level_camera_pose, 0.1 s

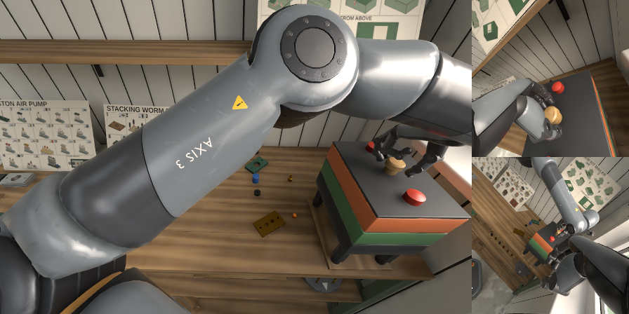R 397 179 -35, 0 100 1, -17 -1 99, 24, tips 16 26 124, 25 67 124, 6 67 125, -13 40 66. L 366 302 318, -2 100 1, 48 2 -88, 42, tips 17 -17 124, 26 -76 124, 6 -76 125, -13 -40 66. Base. Head 30 42. Camera 618, 0 67 74, 100 0 0
R599545241500600501483499599024t500500500i500500500m500500500r500500500 L592575329498600501548502412042t500500500i500500500m500500500r500500500 B500500500 E500500

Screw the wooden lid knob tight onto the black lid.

Rt500499500i500501500 L592576329498600501548502412041t500498500i500501500m500501500
